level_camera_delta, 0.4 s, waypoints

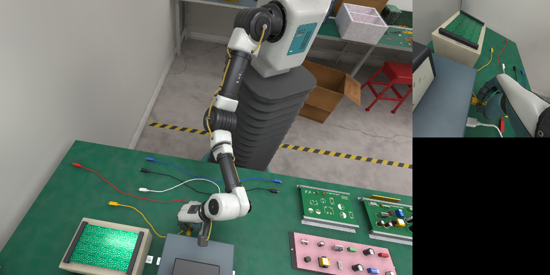R 3 801 216, 5 98 -18, -92 12 38, 6, tips 12 37 123, 20 59 125, 3 58 123, -10 40 64, -21 39 58. Base. Camera 870, 6 78 62, 100 -8 0

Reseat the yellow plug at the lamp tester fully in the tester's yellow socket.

R500500496500505501494t510545471i499474488m502480488r500500497l501501497 B500500500
